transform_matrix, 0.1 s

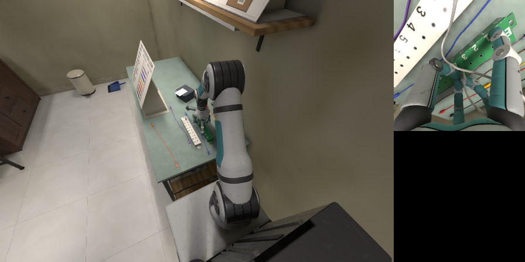R 600 -164 36, 2 -6 -100, -12 -99 5, 2, tips 0 -9 132, 89 -29 145, 4 11 134, -4 3 129, -89 -29 145. Base. Head -25 51. Camera 10 154 780, 57 -27 -78, -42 -91 0
matrix: 0.992 -0.124 0.021 0.600 -0.123 -0.991 -0.057 -0.164 0.028 0.054 -0.998 0.036; gripper: 0.002; thumb: 0.000 -0.009 0.132; index: 0.089 -0.029 0.145; middle: 0.004 0.011 0.134; ring: -0.004 0.003 0.129; little: -0.089 -0.029 0.145
base: 0.000 0.000 0.000
head: -0.438 0.893

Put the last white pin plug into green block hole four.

matrix: 0.992 -0.124 0.016 0.599 -0.123 -0.991 -0.057 -0.165 0.023 0.054 -0.998 0.033; gripper: 0.000; thumb: 0.000 -0.001 0.125; middle: 0.000 0.000 0.126; ring: 0.000 0.001 0.127
